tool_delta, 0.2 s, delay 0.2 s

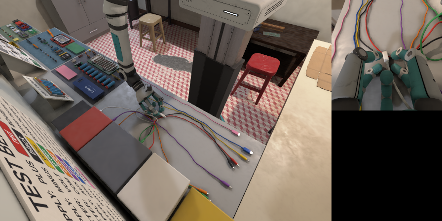R -60 650 477, 59 57 -57, -74 66 -10, 30, tips 0 -29 147, 28 -9 147, 11 15 146, 12 -17 93, -17 -6 147. Base. Camera 669, -2 80 60, 100 3 0

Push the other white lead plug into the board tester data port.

R503495507500500500501t500501500i500500500m500500500r500500500l501500500 B500500500
